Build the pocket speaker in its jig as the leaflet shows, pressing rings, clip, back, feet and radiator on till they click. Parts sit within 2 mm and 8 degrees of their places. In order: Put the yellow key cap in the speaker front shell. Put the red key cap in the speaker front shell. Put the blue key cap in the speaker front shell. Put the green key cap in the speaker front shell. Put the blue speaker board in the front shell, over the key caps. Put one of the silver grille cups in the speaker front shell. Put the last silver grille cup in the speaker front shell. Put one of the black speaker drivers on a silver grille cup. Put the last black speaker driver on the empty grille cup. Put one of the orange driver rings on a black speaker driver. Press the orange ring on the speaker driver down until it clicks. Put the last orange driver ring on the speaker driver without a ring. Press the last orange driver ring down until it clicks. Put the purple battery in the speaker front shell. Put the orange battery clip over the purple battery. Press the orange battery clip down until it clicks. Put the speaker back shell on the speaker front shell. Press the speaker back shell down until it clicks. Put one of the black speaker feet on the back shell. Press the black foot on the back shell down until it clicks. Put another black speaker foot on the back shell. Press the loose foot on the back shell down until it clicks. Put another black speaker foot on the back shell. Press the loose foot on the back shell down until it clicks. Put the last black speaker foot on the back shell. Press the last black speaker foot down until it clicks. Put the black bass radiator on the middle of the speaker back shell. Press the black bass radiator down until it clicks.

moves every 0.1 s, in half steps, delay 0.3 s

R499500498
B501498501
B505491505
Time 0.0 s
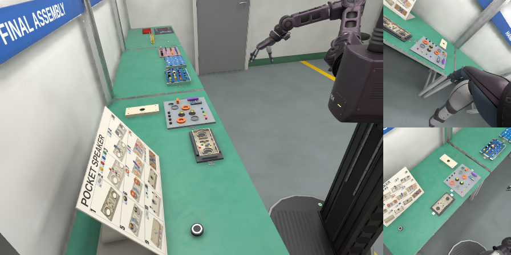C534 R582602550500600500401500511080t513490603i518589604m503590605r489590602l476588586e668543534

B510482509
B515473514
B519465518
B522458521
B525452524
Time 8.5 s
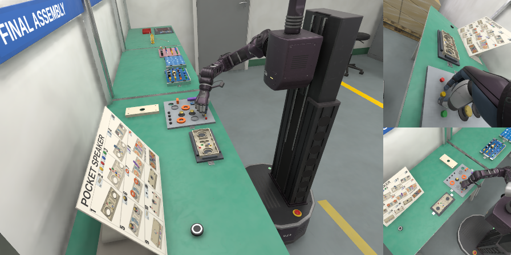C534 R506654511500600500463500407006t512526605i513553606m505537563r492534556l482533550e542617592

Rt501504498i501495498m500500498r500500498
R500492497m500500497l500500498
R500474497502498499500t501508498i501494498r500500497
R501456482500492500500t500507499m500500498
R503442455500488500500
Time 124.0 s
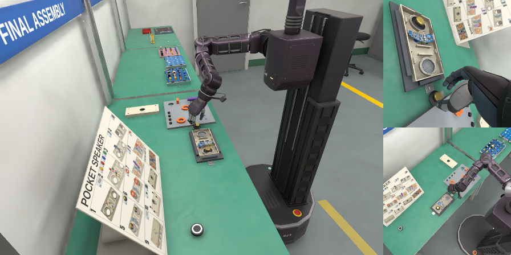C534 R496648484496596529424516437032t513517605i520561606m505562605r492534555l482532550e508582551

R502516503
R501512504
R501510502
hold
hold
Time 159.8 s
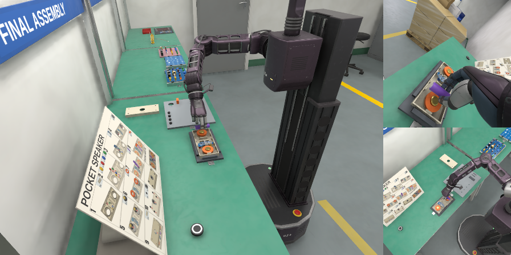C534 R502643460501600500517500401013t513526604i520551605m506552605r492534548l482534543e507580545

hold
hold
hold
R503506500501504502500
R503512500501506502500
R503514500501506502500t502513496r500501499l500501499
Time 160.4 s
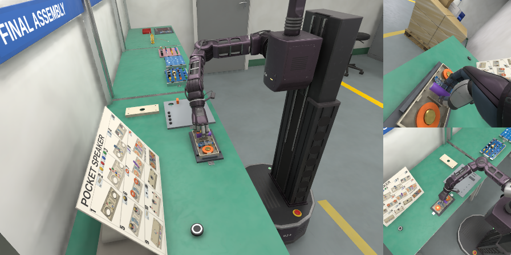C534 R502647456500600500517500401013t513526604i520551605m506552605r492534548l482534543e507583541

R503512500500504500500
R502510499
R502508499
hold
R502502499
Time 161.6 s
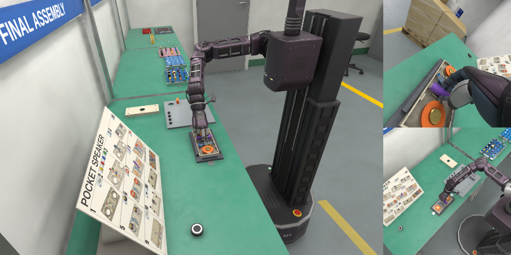C534 R502651456500600500513500401014t513526604i520552605m506553605r492535547l482535543e508584541

Rt500498500
hold
R502492499t500497500
R502476499t500496500
R502472499i500501500
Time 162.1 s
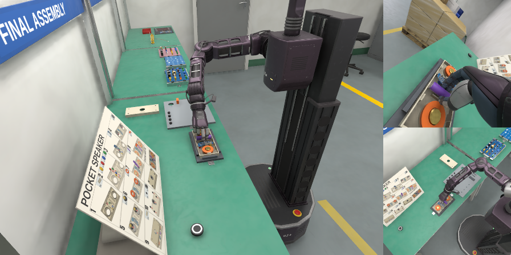C534 R502651457500600500513500401015t513526604i520554605m506554604r492534547l482535542e508584541

R503482500t500499500i500501500r500500503l500499502
Rr500499503l500499504
Rt500501500r500499506
Rl501499505
Rt500504500i500495500m499496500r500500505l501499504
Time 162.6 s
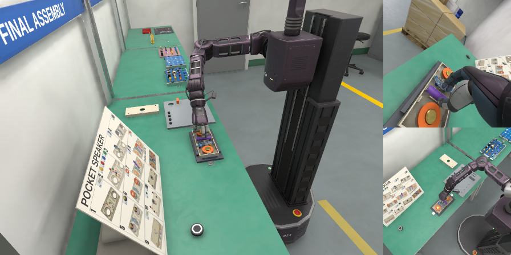C534 R502646457500600500513500401021t513522604i520556605m506556605r492534549l481534544e507582541

hold
Rt500503500i500495500m500495500
Rt500503500i500495500m500496500
Rt500503500i500495500m500496500
Rt500503500i500494500m500495500
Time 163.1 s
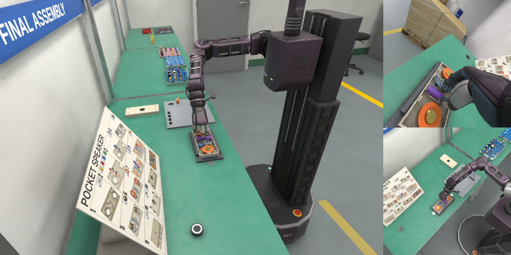C534 R502647457500600500513500401013t513526604i520551605m505552605r492533555l482533550e507582541

Rt500503500i499494500m500495500
Rt500503500m500495500
Rt500503500m500496500
Rt500503500
R503500498t500503501
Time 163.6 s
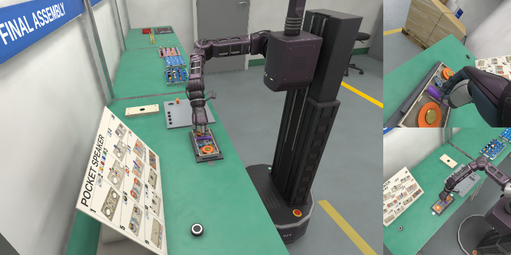C534 R502647457500600500513500401001t513530604i520543606m505544605r492533555l482533550e507582541

R503504498t500504501
R502508499t500503499i500498499m500498499e500496493
R502510499t500504498r500501498l500500499e500500493
R502510499
R502512499t500504498i499498499m500498499r500500498l500500498
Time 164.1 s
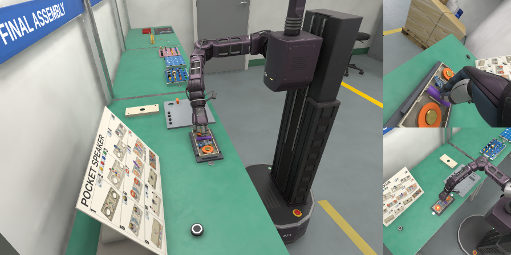C534 R502647457500600500513500401000t513534605i520542606m505542605r492533555l482533550e507582541

R502514499t500504499r500500498
R502518499l500501498
R501520502r499501498
Ri500495499m500498501
hold
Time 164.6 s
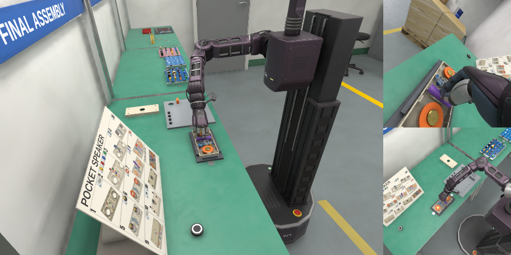C534 R502649456499600500513500401000t513534604i519541605m505540603r492534552l482533547e507583540

hold
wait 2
R501508504m500500501
R501500504t500502499i500501500m500504501r500500501l500500501
R500492503t500499500i500507501m500508502r500500502
R501484502502500499500t500498500i500509501m500508501l500500501
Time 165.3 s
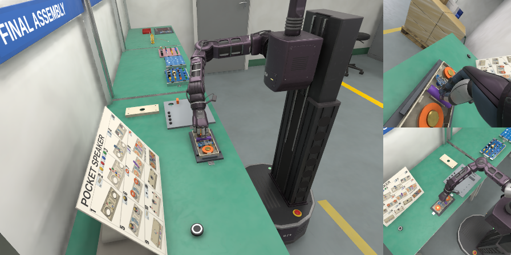C534 R502649456499600499513499401000t513533605i521539605m505539604r491535551l482534547e507583540

R503484498i499506500r500500502l500500501
Rl500500501
R502498499r500500502
Rl501500501
hold
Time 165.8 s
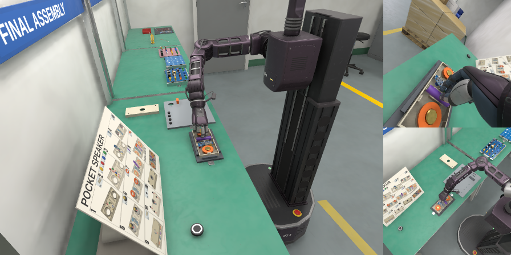C534 R502647456500600500513500401003t513531605i520547605m505547605r491535553l481534548e507582541

Rt500498500i500502501
Rt499490502i500512503m499495495
Rt499476502i499527502m499486479r500499500
Rt500466499i494534498m500488466l500499501
Rt501469497i495528496m501496467
Ri495515496m501501481
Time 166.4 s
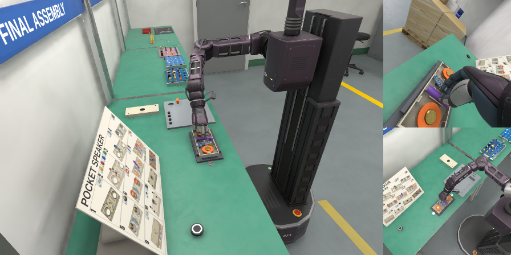C534 R502647456500600501513501401017t512521606i520561608m504540597r491534555l482534549e507582541

Rt500491498i497506498
Rm500501497
hold
R501492504t500511501i500488502
R495480516
R486472541t500514501i500487501
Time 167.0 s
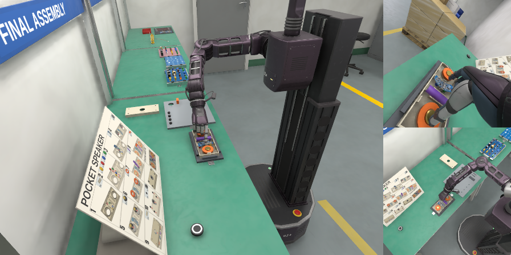C534 R502647456500600501513501401060t513490603i513590604m505536563r491534555l482533550e507582541

R475474570t500511500i500489500e504486568
R470484592500502500500t500511500i500490500e509492584
R465492602t500502500i500499500e515500592
R465498605t500504500i500497500m500500498r500500498l500500498e520510588
R464498604t500502500m500501500r500500501l501500500e525506585
